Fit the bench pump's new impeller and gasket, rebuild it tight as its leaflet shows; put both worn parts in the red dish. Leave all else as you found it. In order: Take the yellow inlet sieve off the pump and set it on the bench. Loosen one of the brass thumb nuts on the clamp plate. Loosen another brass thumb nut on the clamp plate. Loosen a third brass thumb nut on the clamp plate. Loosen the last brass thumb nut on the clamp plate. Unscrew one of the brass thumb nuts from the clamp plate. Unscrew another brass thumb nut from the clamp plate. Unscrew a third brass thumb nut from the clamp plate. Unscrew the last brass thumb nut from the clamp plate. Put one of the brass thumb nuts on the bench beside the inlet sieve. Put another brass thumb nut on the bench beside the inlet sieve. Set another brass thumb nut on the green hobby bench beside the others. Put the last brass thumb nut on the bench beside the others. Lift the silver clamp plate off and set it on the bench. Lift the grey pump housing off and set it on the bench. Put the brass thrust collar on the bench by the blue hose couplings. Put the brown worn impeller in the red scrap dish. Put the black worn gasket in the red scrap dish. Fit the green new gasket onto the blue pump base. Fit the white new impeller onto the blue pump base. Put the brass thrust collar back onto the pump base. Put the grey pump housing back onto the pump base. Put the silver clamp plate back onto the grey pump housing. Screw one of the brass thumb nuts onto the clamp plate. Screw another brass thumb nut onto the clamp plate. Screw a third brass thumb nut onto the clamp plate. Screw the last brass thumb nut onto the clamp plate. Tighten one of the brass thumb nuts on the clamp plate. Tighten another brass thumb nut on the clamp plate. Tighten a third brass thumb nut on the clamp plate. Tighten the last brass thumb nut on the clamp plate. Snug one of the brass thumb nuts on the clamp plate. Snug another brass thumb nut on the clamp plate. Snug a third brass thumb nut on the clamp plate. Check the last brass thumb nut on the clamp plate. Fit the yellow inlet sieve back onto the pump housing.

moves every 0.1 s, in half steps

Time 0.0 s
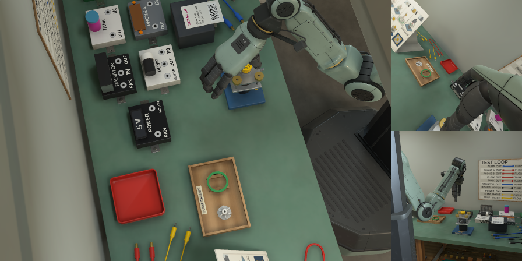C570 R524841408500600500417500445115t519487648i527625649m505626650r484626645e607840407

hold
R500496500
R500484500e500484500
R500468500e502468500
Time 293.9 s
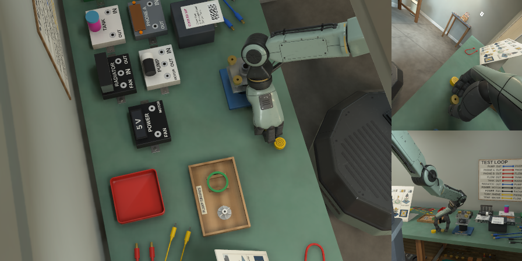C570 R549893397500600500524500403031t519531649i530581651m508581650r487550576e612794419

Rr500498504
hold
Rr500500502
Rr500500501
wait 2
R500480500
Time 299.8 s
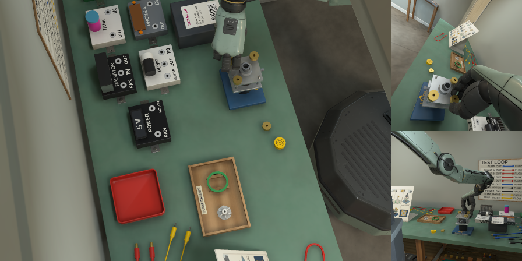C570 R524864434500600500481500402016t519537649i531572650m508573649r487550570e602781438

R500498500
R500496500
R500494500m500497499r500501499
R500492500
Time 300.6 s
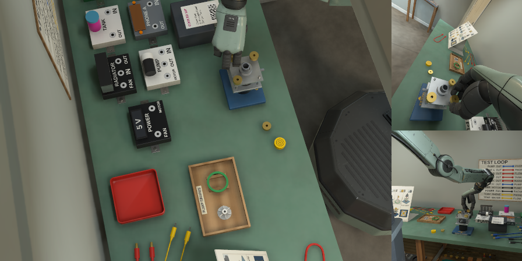C570 R524859434500600500481500402016t518537649i531572650m508573650r487551568e604783438

R500476498
R500478498
R502488500
R500496500
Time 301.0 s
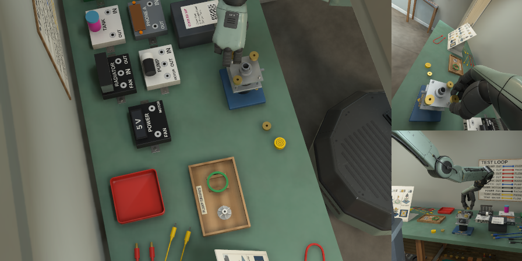C570 R524856434500600500481500402016t518537649i531572650m508573650r487551568e605784437

hold
hold
hold
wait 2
R506486487
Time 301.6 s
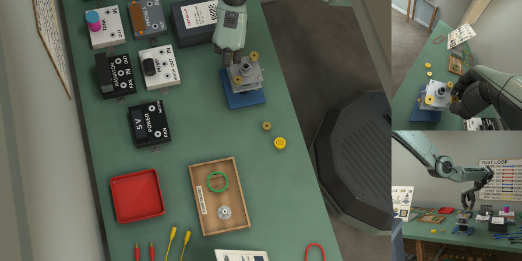C570 R524855434500600500481500402016t518537649i531572650m508573650r487551568e605784437

R511474471
R520476446
R527484427t503511497i498493498m500496499
R532496415t503513497i498492498
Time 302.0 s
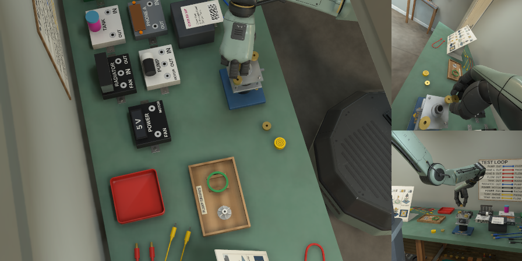C570 R528851423500600500481500402016t518537649i531572650m508573650r487551568e611792431

R533508411t503514496i498491497m500495498
R533520411
R532528413
R532538417
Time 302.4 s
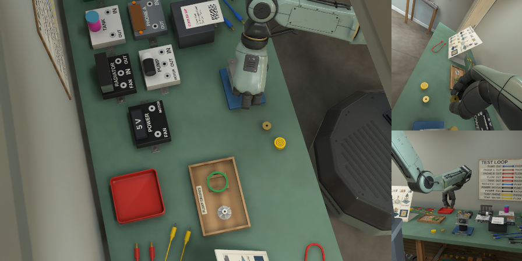C570 R536855401500600501481501402016t519538649i531572650m508573650r487551568e621800421

R529548423
R526560431
R521570440
R518578450
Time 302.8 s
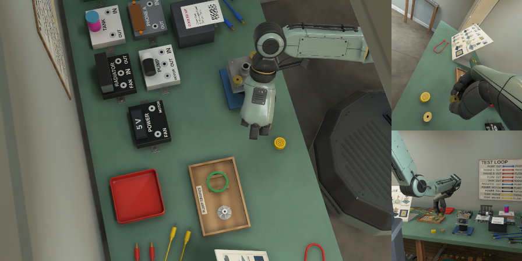C570 R541870386500600501481501402016t519538649i531572650m508573650r487551568e627803415

R515582459
R511582471
R508574481
R505556491
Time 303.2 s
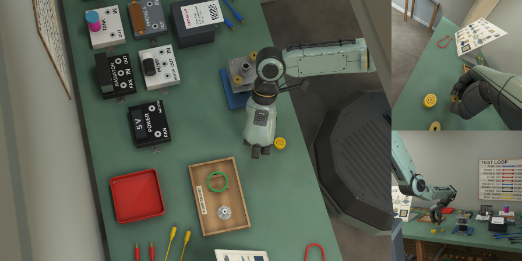C570 R544887380501600501481501402016t519538649i531572650m508573650r487551568e626803413

R500538496
R500528500
R502522500
R500512500
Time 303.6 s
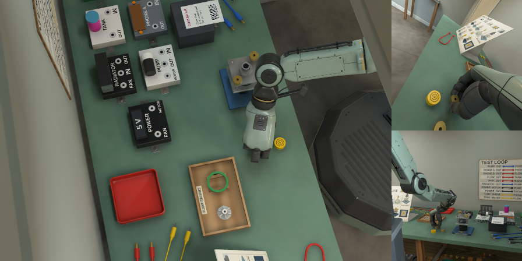C570 R544893380500600500481500402016t519538649i531572650m508573650r487551568e624802413

hold
hold
hold
Rt501510498i499493498m500496499
Rt500503499i500498499m500499499
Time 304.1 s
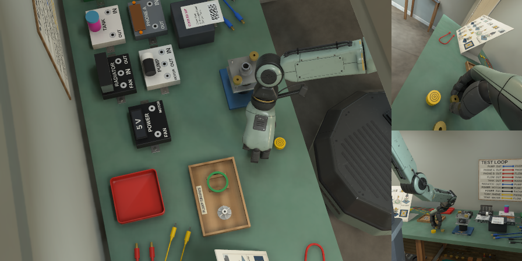C570 R544893380500600500481500402016t519537649i531572650m508573650r487551568e623801412

Rt500499500i500501500m500501500
hold
Ri500501500m500501500
Rt500499500i500501500m500501500
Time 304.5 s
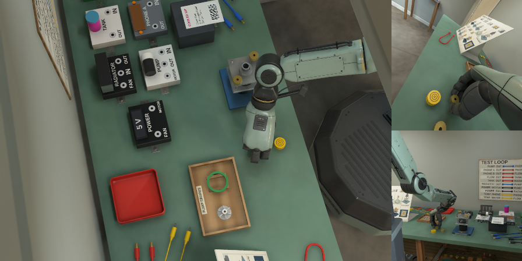C570 R544893380500600500481500402020t518536649i531574650m508574650r487551568e623801412

Rt500497500i500503500m500503500
Rt501493500i499508500m500507500r500499503
Rt501495500i500506500m500506500r500498507
Rt501498500r500497508
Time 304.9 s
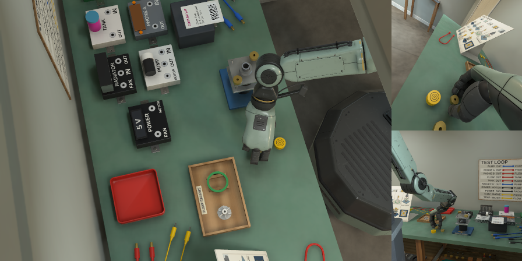C570 R544893380500600500481500402032t519530649i531581650m508581650r487550572e623801412

Rt500501500r500498508
hold
Rt500501500r500500503
Rr500500502
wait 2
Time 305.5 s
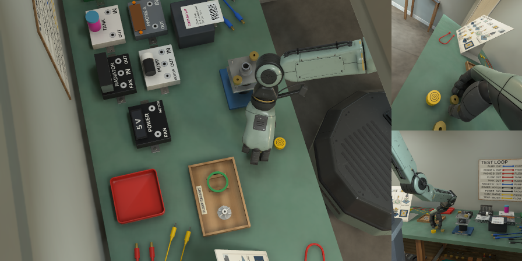C570 R544893380500600500481500402031t519531649i531581650m508581650r487548580e623801412

R500480500
R500460502500502500500
R497446506500516500500
R497438512500528500500
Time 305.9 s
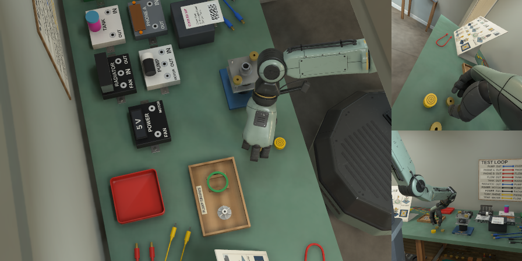C570 R543885381500600500475500403031t519531649i531581650m508581650r487548580e628804413

R493428523500538500500
R486422535500546500500
R480422546498550498500
R478428554498552498500
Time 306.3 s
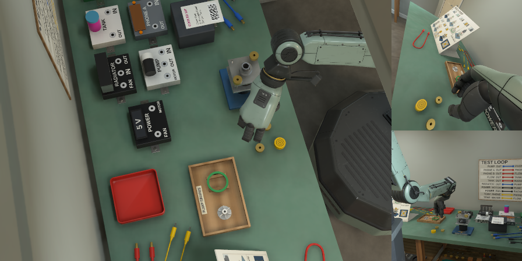C570 R540868388500600500445500416031t519531649i531581650m508581650r487548580e639809414

R472436563500552500500
R472444569502550500500
R469452575502550500500
R467462579500550500500
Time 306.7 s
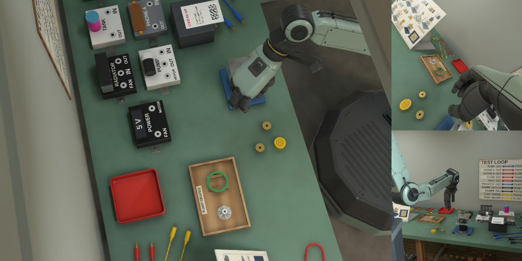C570 R534855403500600500417500444031t519531649i531581650m508581650r487548580e641810417

R467478577500546500500
R470494569502542500500
R478510550502532500500
R489520527502520500500
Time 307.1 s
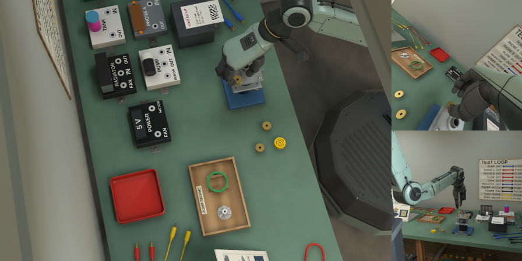C570 R528853416500600499405500470031t519531649i531581650m508581650r487548580e640809419

R497516512502510500500
R500506504
hold
hold
hold
